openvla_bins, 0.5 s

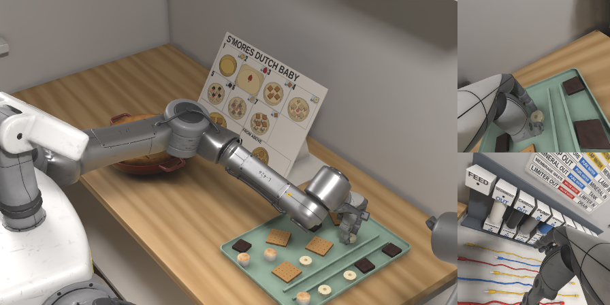R 449 272 1223, 1 82 57, 97 -15 20, 104, tips 9 -10 133, 25 112 135, 7 113 135, -11 113 131. L 288 194 1712, 2 82 57, -56 48 -68, 11, tips 15 -32 134, 17 -70 135, 7 -47 74, -11 -43 66. Base. Camera 1163, -1 -82 -57

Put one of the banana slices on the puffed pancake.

128 128 128 128 128 128 255 128 128 128 128 128 128 128 128 128 128 128 128 128 112 117 128 128 128 0 128 128 127 128 128 128 128 127 125 128 126 125 128 128 128
